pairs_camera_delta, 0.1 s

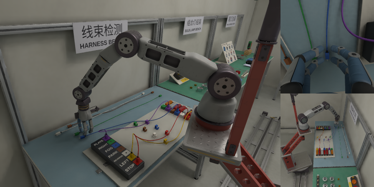R -321 219 1080, -5 91 42, 63 36 -69, 17, tips 19 -16 146, 18 17 146, -18 17 147, -18 -17 147. Base. Camera 1527, 3 -90 -44

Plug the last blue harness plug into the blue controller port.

position x=+0 y=+7 z=+4 rotation rx=+0.1 ry=+0.2 rz=+0.1 grip=+1 thumb thumb_x=+0 thumb_y=+0 thumb_z=+0 index index_x=+0 index_y=+0 index_z=+0 middle middle_x=+0 middle_y=+0 middle_z=+0 ring ring_x=+0 ring_y=-1 ring_z=+0 | base forward=+0 left=+0 turn_left=+0.0
